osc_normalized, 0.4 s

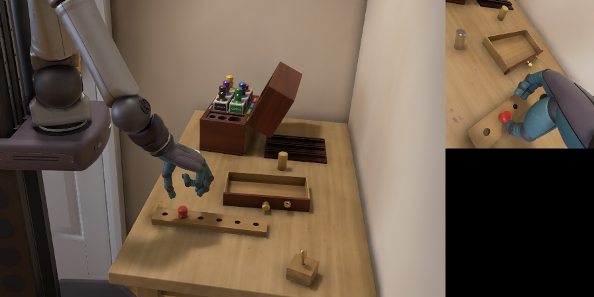R 378 -179 80, 0 0 -100, 95 32 0, 46, tips 15 16 124, 24 77 125, 6 77 126, -10 40 66, -22 39 60. Base. Camera 443 -1122 667, 1 89 -45, 100 0 3

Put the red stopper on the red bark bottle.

[-0.018, -0.013, -0.039, 0.008, -0.002, 0.009, 0.04, 0.000, 0.000, 0.000, 0.000, 0.000, 0.000, 0.000, 0.000, 0.000, 0.000, 0.000, 0.000, 0.000, 0.000, 0.000, 0.000, 0.000, 0.000]
